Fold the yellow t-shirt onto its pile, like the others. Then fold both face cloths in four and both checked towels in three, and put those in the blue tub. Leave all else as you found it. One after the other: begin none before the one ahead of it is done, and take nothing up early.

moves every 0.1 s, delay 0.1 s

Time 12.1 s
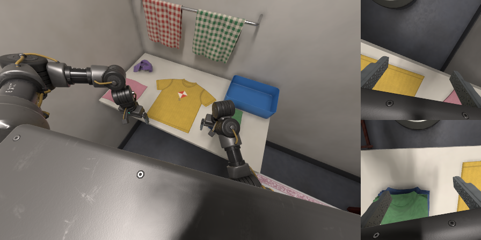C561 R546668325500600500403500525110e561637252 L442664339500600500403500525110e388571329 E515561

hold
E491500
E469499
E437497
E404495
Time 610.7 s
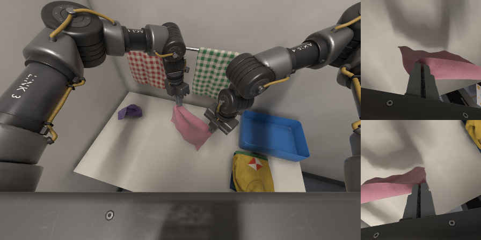C556 R536624320490599510569514429003e597532325 L501624355510599490569486429004e445535329 E500556

hold
hold
hold
hold
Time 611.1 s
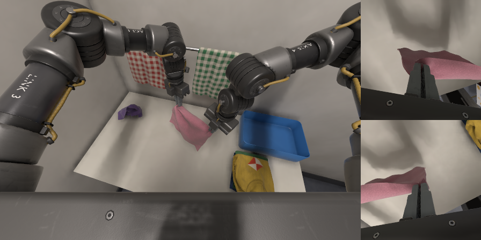C556 R536624320490599510569514429003e597532325 L501624355510599490569486429004e445535329 E500556

hold
hold
hold
hold
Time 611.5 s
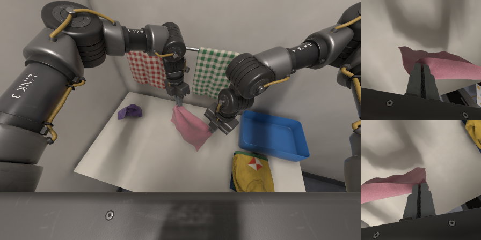C556 R536624320490599510569514429003e597532325 L501624355510599490569486429004e445535329 E500556

hold
hold
hold
hold
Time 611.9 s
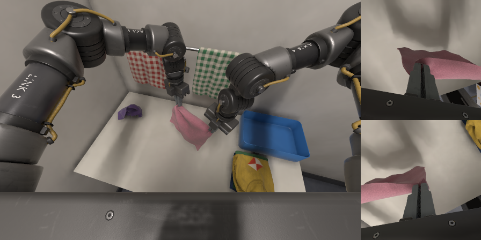C556 R536624320490599510569514429003e597532325 L501624355510599490569486429004e445535329 E500556

hold
hold
hold
hold
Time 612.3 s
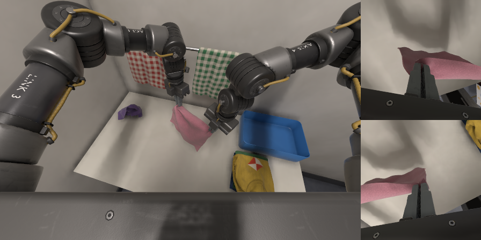C556 R536624320490599510569514429003e597532325 L501624355510599490569486429004e445535329 E500556

hold
hold
hold
hold
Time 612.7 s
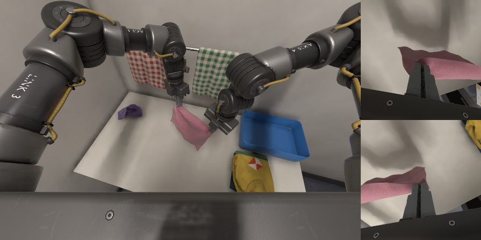C556 R536624320490599510569514429003e597532325 L501624355510599490569486429004e445535329 E500556

hold
hold
hold
hold
hold
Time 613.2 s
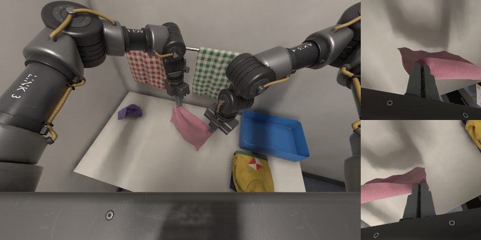C556 R536624320490599510569514429003e597532325 L501624355510599490569486429004e445535329 E500556

hold
hold
R500500500 L500500501
R500500502 L500500503 B498500500
R500500504 L500500505 B495500500
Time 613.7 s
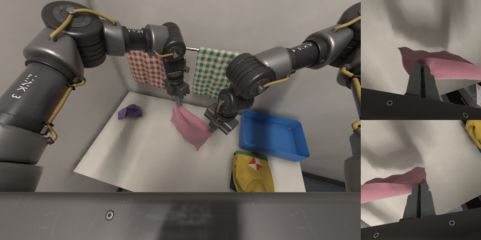C556 R536624320490599510569514429003e597532325 L501624356510599490569486429004e446536329 E500556

R500500506 L499499506 B493500500
R500499507 L499499507 B491500500
R500499510 L500499510 B489500500
R500500512 L501499512 B488500500
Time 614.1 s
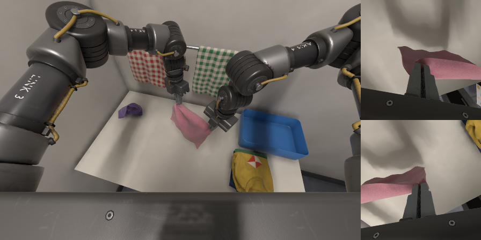C556 R536624324490599510569514429003e598533325 L501624360510599490569486429004e448536329 E500556

R500500513 L500500513 B486500500
R500500514 L499500515 B485500499
R500499514 L500499514 B485500499
R500499515 L500499514 B485500500
